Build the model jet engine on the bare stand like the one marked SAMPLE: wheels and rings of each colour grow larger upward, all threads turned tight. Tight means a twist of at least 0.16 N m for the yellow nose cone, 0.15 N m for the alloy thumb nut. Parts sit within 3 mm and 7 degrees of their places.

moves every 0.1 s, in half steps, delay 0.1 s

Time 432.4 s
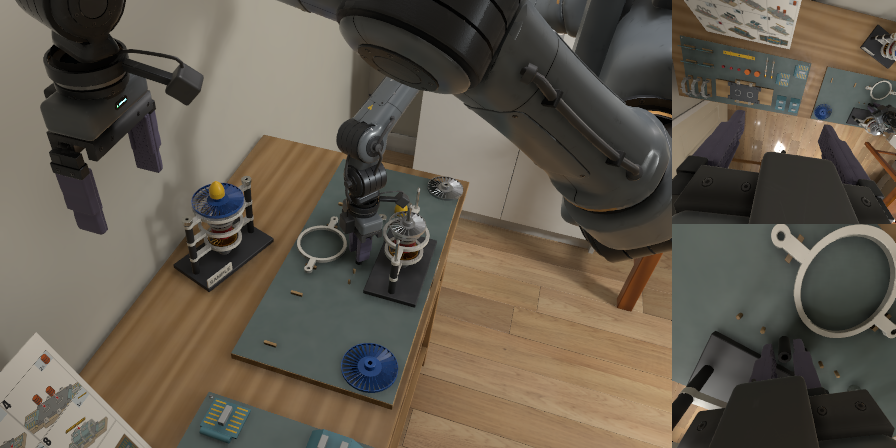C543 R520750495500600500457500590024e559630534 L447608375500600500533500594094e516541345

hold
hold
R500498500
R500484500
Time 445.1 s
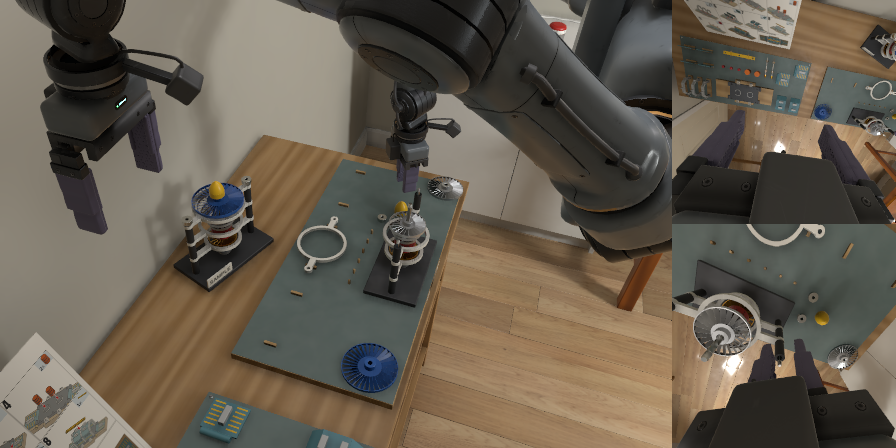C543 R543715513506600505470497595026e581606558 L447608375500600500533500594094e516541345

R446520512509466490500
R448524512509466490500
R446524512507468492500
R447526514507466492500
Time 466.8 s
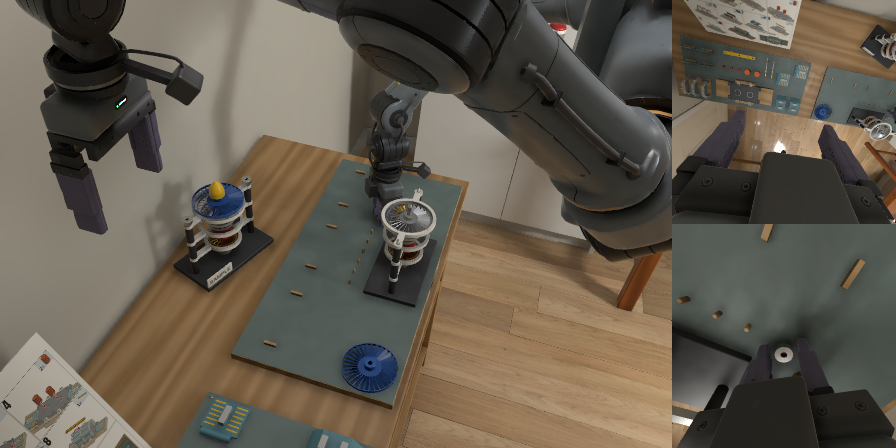C543 R535756530500600500469500595035e578628550 L447608375500600500533500594094e515541344

R500500500500498500465
hold
hold
hold
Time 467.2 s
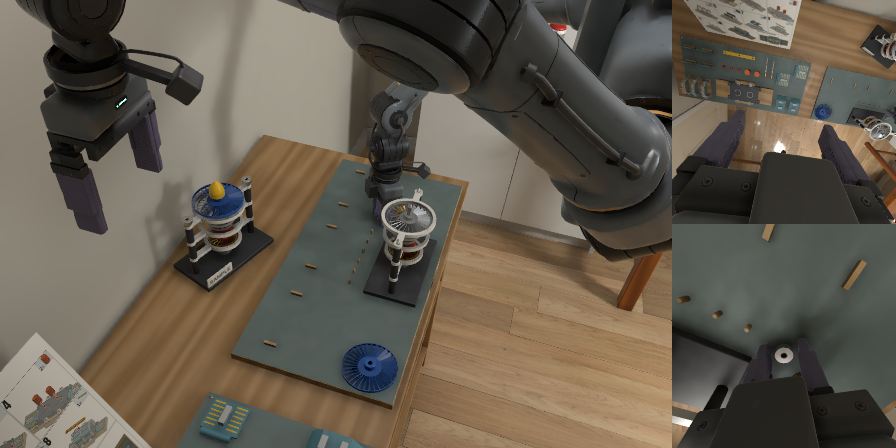C543 R535756530500600500468500595028e578628550 L447608375500600500533500594094e516541344

hold
hold
R500496500
R500480500
R498460499
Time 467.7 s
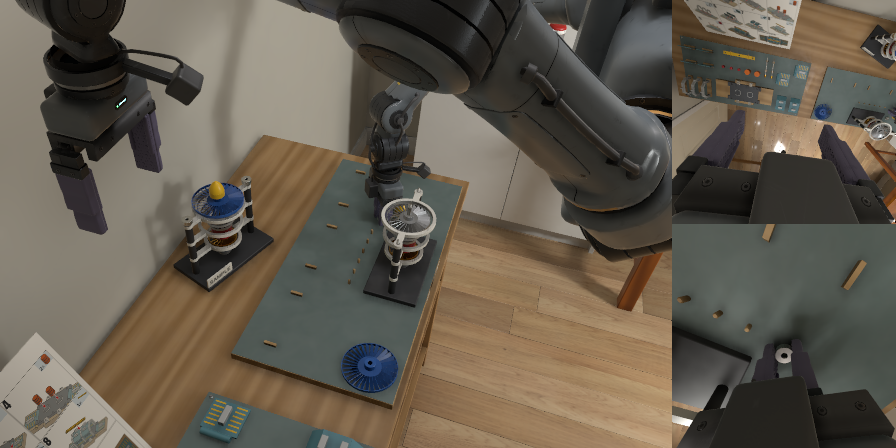C543 R535756530500600500468500595021e578628550 L447608375500600500533500594094e516541344

R492438493
R487420483
R480412470501498498500e496452513
R478410457e485454506
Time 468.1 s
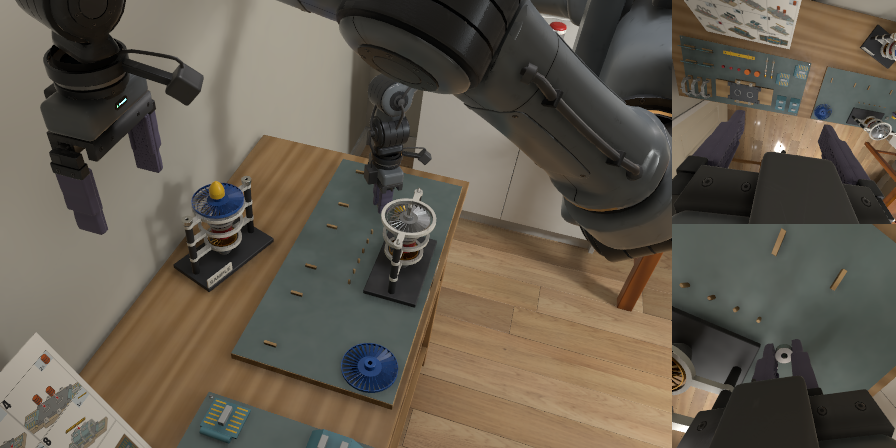C543 R534743529499600500468500595021e580620554 L447608375500600500533500594094e516541344

R478412446501496498500e481460500
R481418437e477466494
R485428425498498499500e470474488
R489436418498498499500e462478481
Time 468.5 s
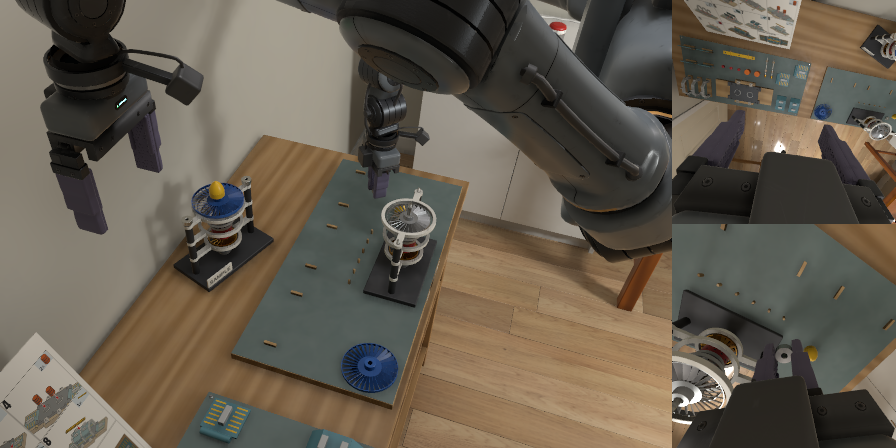C543 R529723517500600501466499594021e577611555 L447608375500600500533500594094e516541344

R498446411501498498500
R506456405500496500500
R516472400
R524486401500498500500
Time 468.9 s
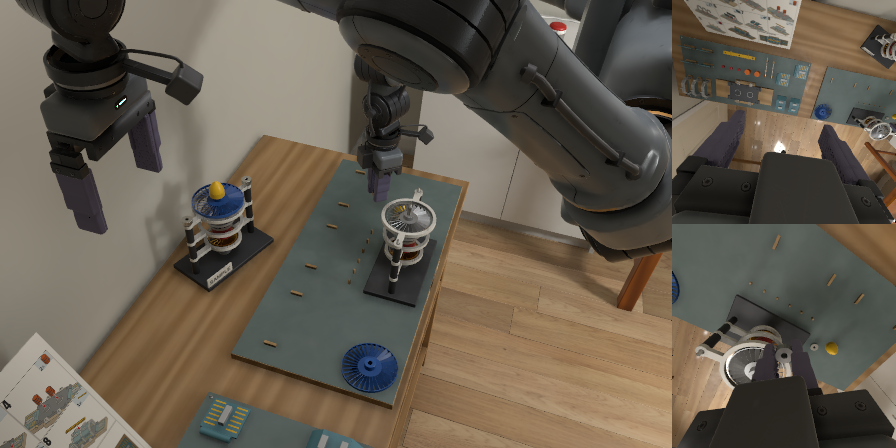C543 R528710498500600500464500593021e568608550 L447608375500600500533500594094e516541345

R532500403e447512451
R535512413501498498500
R527518437498498499500
R519518462498498499500
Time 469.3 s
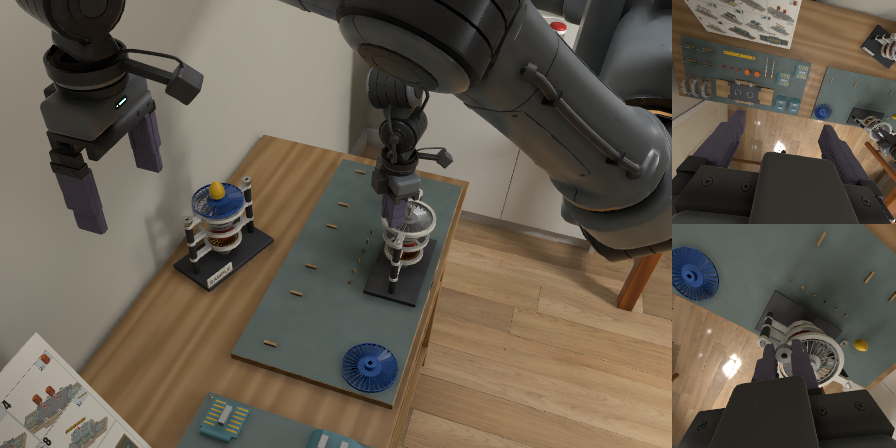C543 R535710476500600501463499593021e556611539 L447608375500600500533500594094e516541345

R511512485
R502504494
hold
R500500500
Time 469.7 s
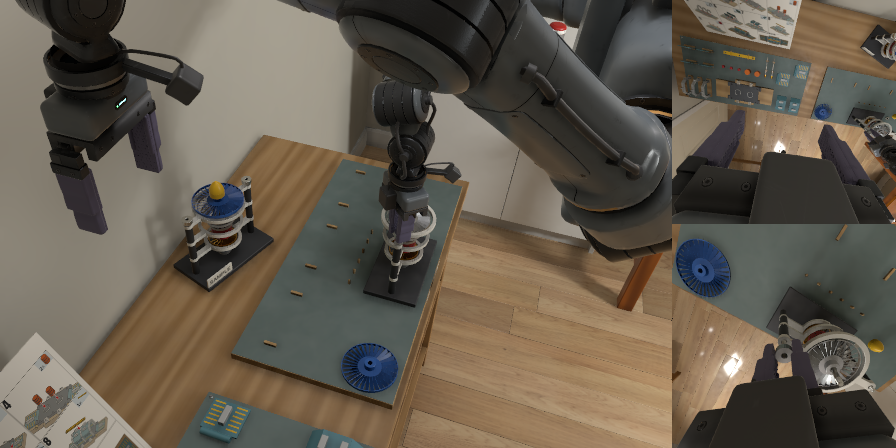C543 R537712471500600500462500592021e554614536 L447608375500600500533500594094e515541344

hold
R500504500
R500510500499500502500
R500510500
R499510502
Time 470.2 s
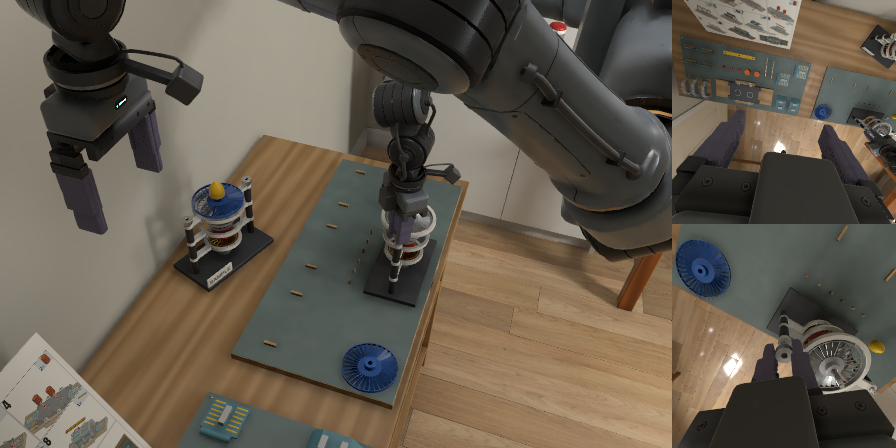C543 R537713471500600500462500592021e554615536 L447608375500600500533500594094e516541344

R497510501
R500508500
hold
hold
